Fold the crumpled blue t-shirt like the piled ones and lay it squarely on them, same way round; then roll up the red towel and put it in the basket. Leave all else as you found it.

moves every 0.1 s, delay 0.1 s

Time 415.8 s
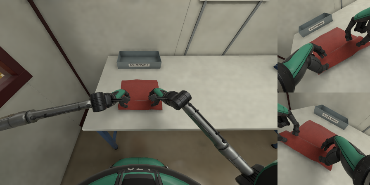C550 R520622334470595504489493599027t515526624i524568625m506568625r490540566l478539560e591598243 L484622332530595504489508401028t515475624i524432625m506432625r490460566l479461559e391564267 E500546

R500502508493501500500 L500502509493499500500
R500501507493501500500 L500502508493500500500
R499501507493501500500 L499501508493499501500
R500502508494501500500 L499501508494499500500
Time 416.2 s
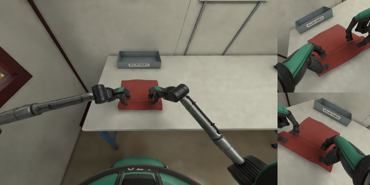C550 R520623337470595494490503599027t515526624i524568625m506568625r490540566l478539560e588598249 L484623335530595494490497401028t515475624i524432625m506432625r490460566l479461559e393563271 E500546

R500504507494501500500 L500503508494499500500
R499505505495500500500 L500505507495499500500
R500508504497500499500 L500509504497500500500
R500512501 L499512501
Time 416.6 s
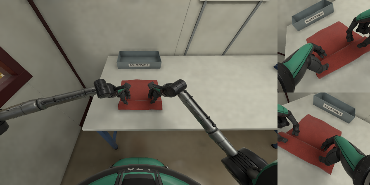C550 R520625339470594487491511599027t515526624i524568625m506568625r490540566l478539560e585597254 L484625338530594487492489401028t515475624i524432625m506432625r490460566l479461559e395562274 E500546

R500511500 L500511500
R500508500 L500507500
L500504500
hold
